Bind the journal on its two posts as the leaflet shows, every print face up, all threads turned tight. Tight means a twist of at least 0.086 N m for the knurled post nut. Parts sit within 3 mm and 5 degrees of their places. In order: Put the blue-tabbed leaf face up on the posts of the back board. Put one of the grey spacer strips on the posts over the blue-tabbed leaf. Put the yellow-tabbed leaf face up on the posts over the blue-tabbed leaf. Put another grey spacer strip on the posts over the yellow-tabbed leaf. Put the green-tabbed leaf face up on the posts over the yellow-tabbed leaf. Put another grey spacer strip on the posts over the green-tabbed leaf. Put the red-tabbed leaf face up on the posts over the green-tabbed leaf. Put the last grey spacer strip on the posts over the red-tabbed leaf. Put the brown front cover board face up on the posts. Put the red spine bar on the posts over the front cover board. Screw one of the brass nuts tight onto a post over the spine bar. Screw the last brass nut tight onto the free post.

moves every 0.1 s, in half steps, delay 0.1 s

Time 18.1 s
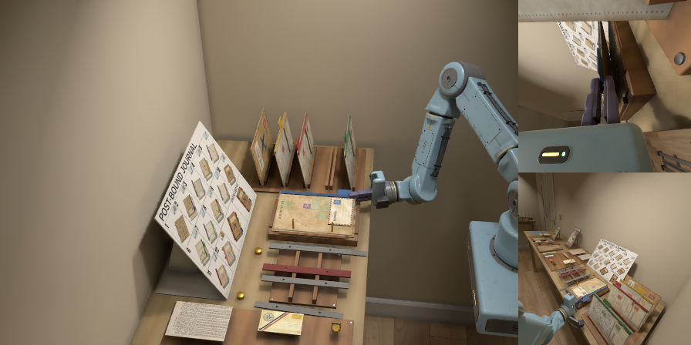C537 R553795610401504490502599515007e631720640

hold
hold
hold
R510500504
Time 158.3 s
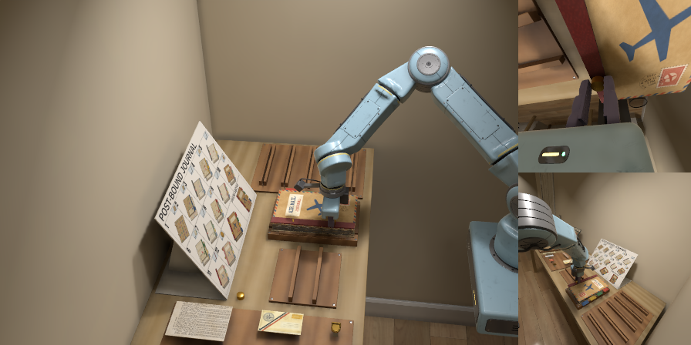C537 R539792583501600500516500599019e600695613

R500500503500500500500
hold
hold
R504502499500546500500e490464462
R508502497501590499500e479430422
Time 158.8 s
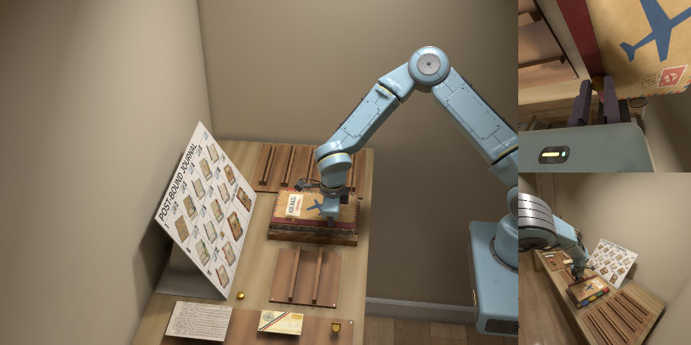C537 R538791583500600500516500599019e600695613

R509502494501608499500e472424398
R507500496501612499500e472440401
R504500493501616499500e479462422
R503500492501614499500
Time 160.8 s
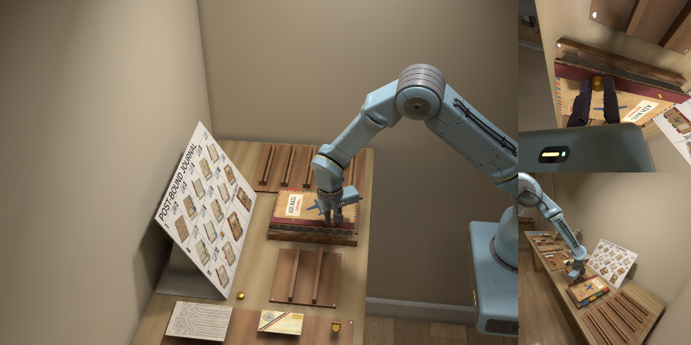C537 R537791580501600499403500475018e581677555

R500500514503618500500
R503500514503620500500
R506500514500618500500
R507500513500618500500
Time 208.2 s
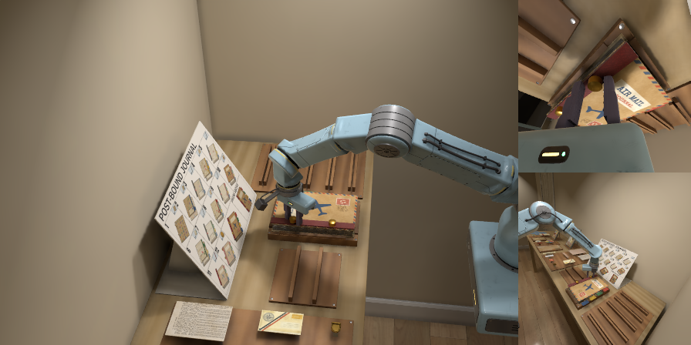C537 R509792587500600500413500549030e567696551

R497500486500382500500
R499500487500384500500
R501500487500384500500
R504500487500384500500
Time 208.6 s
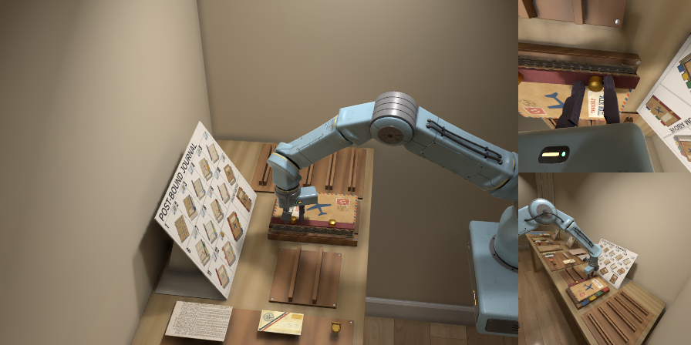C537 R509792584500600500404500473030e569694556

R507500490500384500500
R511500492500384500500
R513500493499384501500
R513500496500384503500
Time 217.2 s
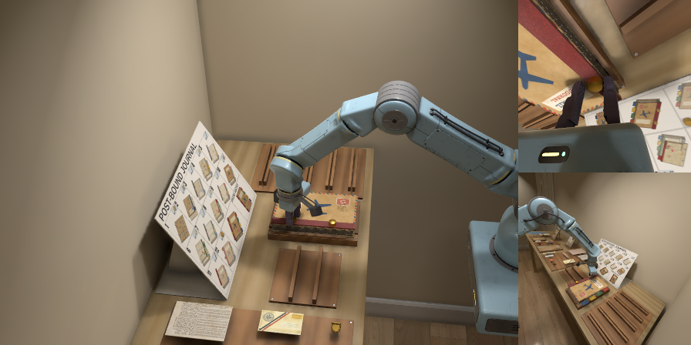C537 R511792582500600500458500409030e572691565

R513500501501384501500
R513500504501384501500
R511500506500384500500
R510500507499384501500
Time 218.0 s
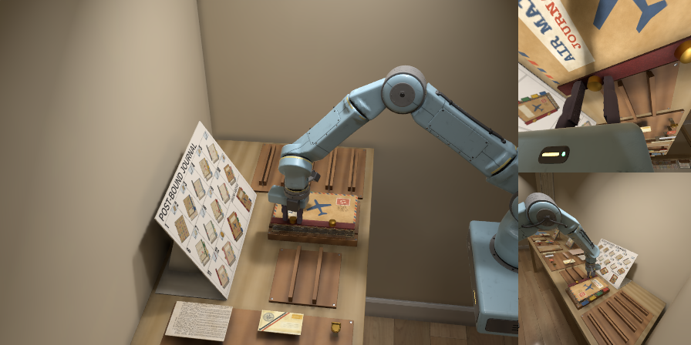C537 R515792584501600500597499475030e579691583

R499500513499394501500
R496500510500394500500
R494502508500396500500e514534557
R493500507499396501500e518554578
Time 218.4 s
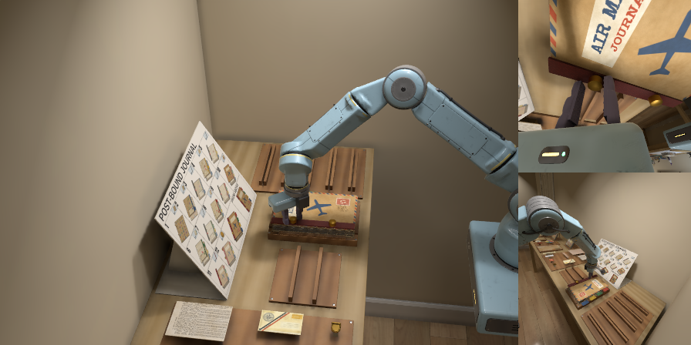C537 R515792587500600500579500561030e582696594

R490500507499398501500e518566578
R490500501501406501470e511566562
R493500501500442500500e505542534
hold
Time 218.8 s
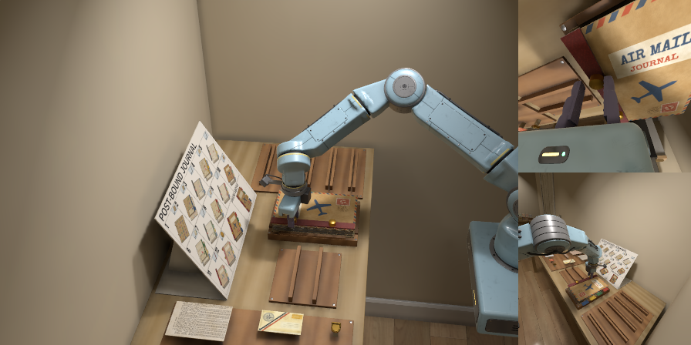C537 R513792588500600500520500598028e585708607

hold
hold
hold
hold
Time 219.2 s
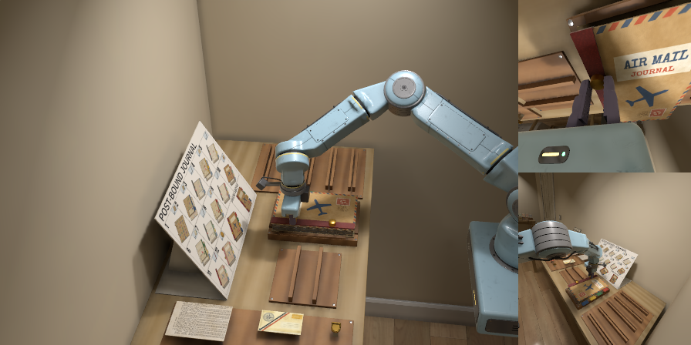C537 R513792588500600500516500599019e585709607

hold
R504502496500544500500e493468473
R507502493501590499500e486438441
R507502493501606499500e481432421
R506502492501608499500e481444418
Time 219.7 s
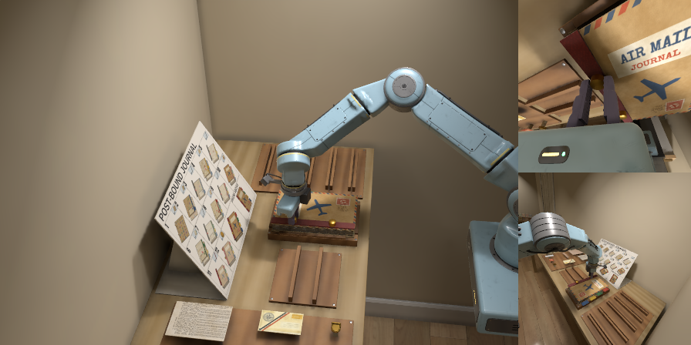C537 R513792587500600500547500588019e583702602

R504502490501608499500e485464436
R503502492500608497500e489478455
R501502490500608497500e489484463
R500502492501610499500
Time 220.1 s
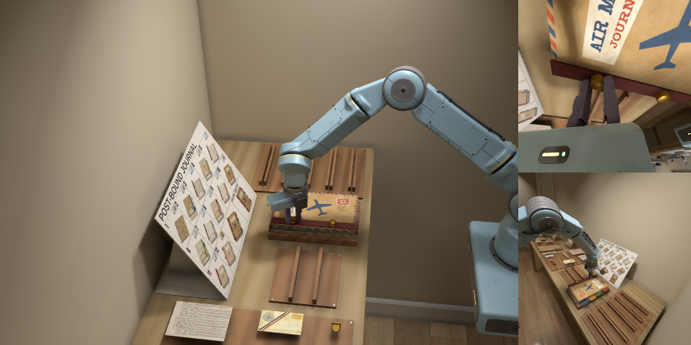C537 R514792586500600499597500526019e580693588

R499502490501612499500
R497502492500612497500
R496502493499612499500
R494502494499616499500
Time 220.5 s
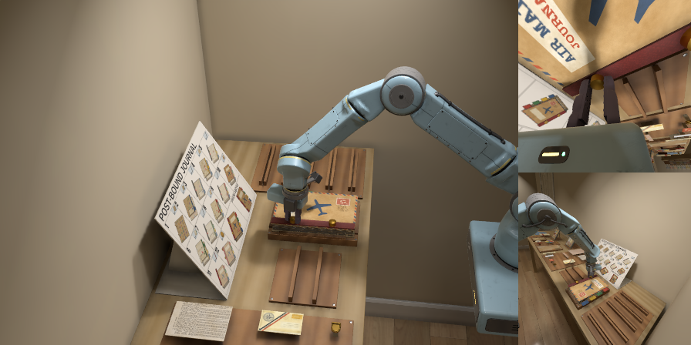C537 R514792584500600500584500445019e578690580

R493502496500616497500
R493502496500616497500
R493502499499616499500
R493502501499618499500
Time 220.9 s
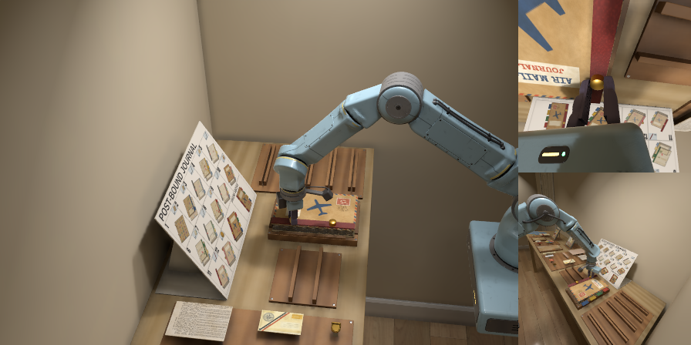C537 R512792583500600500511500401019e575690571

R494502503499618499500
R494502503499616499500
R496502504497618497500
R497502506497618497500
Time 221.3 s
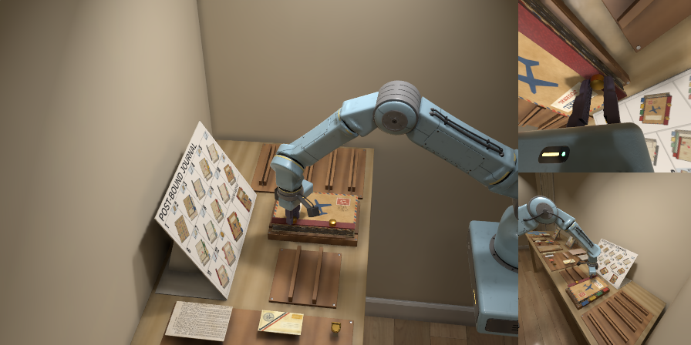C537 R510792584499600500429500429019e571691562

R500502506499618499500
R501502507500618497500
R503502506500618497500
R506502506499618499500
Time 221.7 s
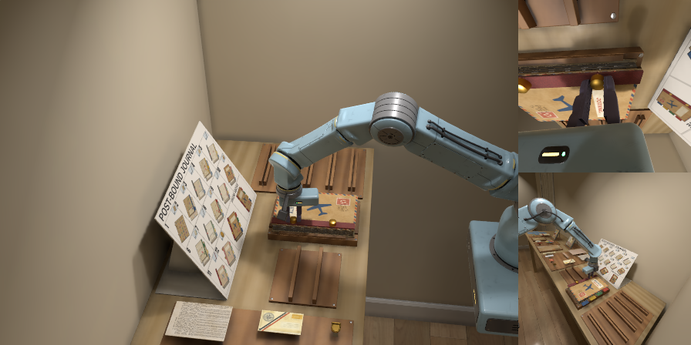C537 R510792586500600500401500511019e568694554

R507502504499618499500
R508502503499618499500
R507502501499618499500
R508502500499618499500
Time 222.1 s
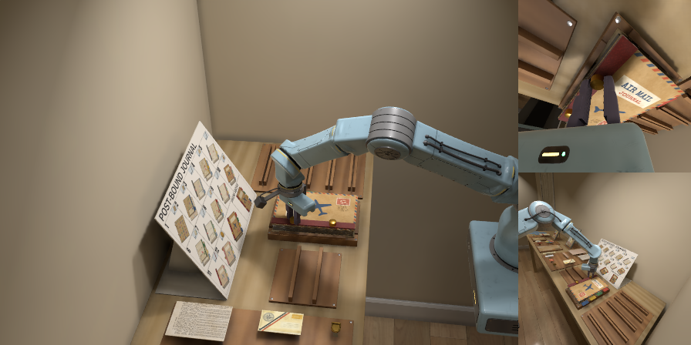C537 R511792587500600500446500584019e566698546

R510504499500618500500
R510504496500620500500
R509504494500620497500
R507504493500620497500
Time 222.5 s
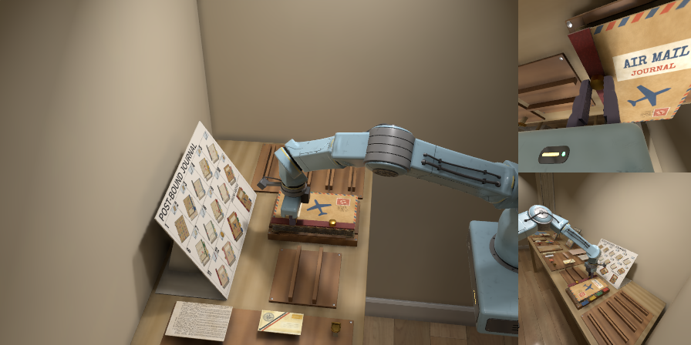C537 R513792587500600500542500591019e563705534

R506502492500604500500
R503502494500558500500
R501502499500518500500
hold
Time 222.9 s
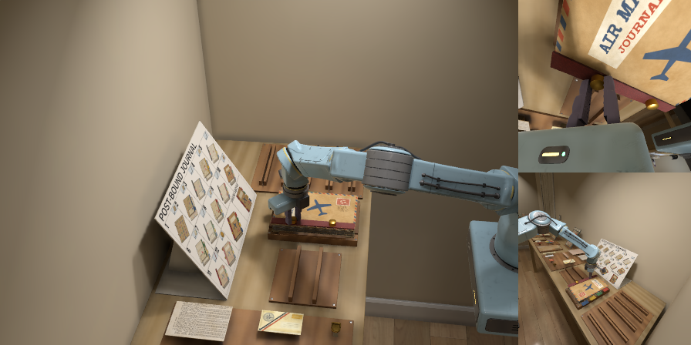C537 R514792586500600500585500552019e562709528

hold
R501502499500502500512
hold
hold
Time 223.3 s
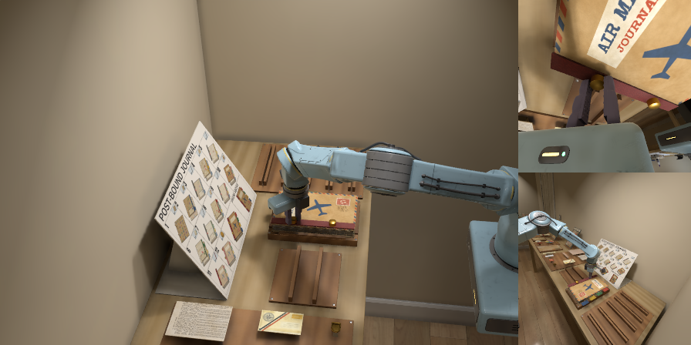C537 R514792586500600500586500551022e562709528

hold
R500498500
R501488501
R504472499500490500500
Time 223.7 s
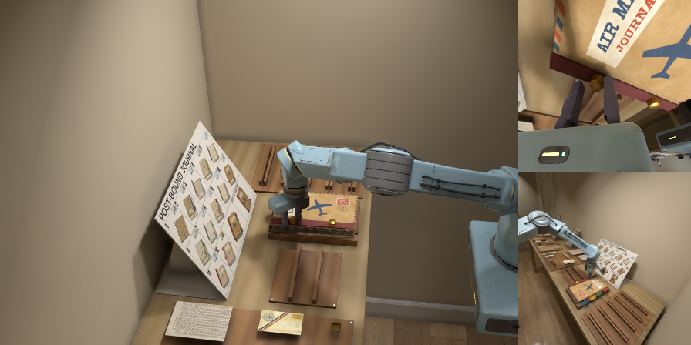C537 R515792586500600500586500551031e562709528

R509450483500464500500
R511432466500438500500
R514422452500418500500
R516424448500410500500
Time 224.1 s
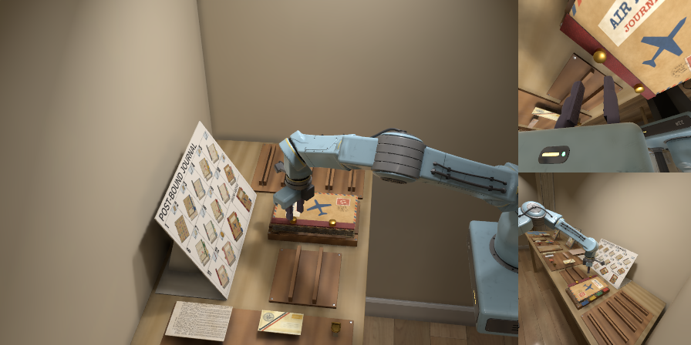C537 R517780581500600500564500577031e567699527

R514434455500416500500
R511448463499432499500
R507464473500452497500
R504478484501472499500
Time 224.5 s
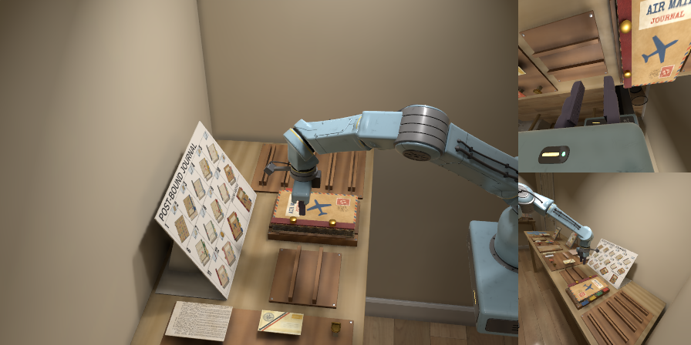C537 R520767572500600500512500599031e577683526

R501492493500488500500
hold
hold
hold
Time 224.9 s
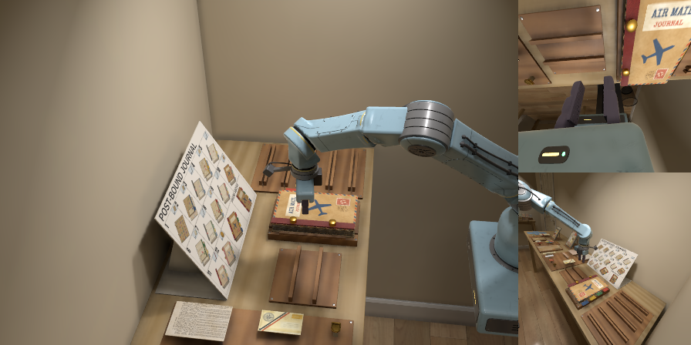C537 R520765570500600500503500600031e579681526

hold
hold
hold
hold
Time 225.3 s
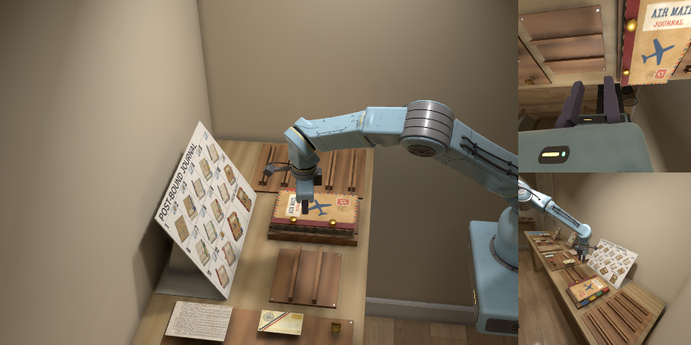C537 R520765570500600500503500600031e579681526

hold
hold
hold
hold
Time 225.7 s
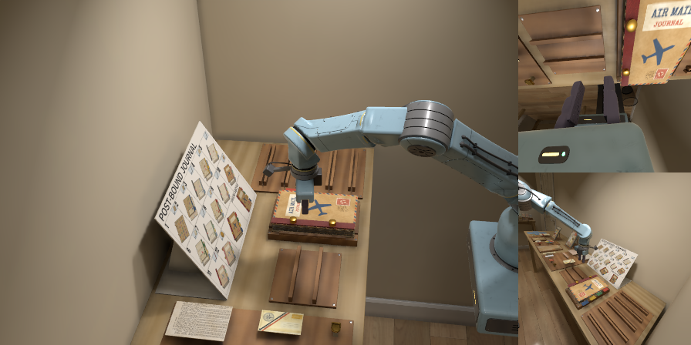C537 R520765570500600500503500600031e579681526

done
